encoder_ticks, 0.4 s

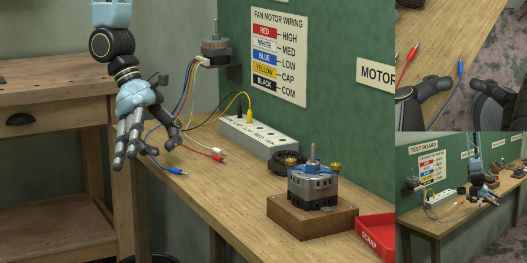R joints 0 72 -5 114 -111 32 -83, 563 -197 46, 8 -57 -82, -97 -23 6, 29, tips 0 -27 158, 30 123 158, 0 25 160, -30 119 162. Torso joints 845. Camera -238 -1357 522, 59 76 -29, 78 -62 -3
2048,2873,1994,3343,786,2414,1106,29,0,-27,158,30,123,158,0,25,160,-30,119,162,845

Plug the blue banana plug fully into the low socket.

2066,2914,1986,3306,753,2414,1125,20,0,-23,158,30,125,157,0,20,160,-30,124,156,845
